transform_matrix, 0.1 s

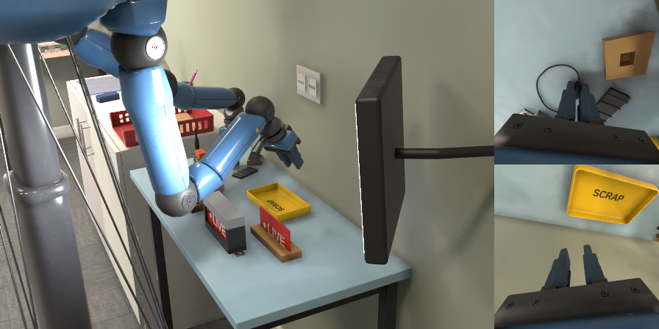R 544 -129 175, 56 11 -82, -25 97 -5, 25. L 624 304 22, -12 -6 -99, 45 -89 0, 11. Base. Camera -443 -1352 824, 52 76 -38, 81 -58 -5
right matrix: -0.788 -0.254 0.561 0.544 -0.236 0.966 0.106 -0.129 -0.569 -0.048 -0.821 0.175; gripper: 0.025
left matrix: 0.886 0.448 -0.122 0.624 0.444 -0.894 -0.060 0.304 -0.136 -0.001 -0.991 0.022; gripper: 0.011
base: 0.000 0.000 0.000

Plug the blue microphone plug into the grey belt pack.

right matrix: -0.788 -0.254 0.561 0.544 -0.236 0.966 0.106 -0.129 -0.569 -0.049 -0.821 0.175
left matrix: 0.886 0.448 -0.123 0.624 0.444 -0.894 -0.060 0.304 -0.137 -0.002 -0.991 0.038; gripper: 0.000
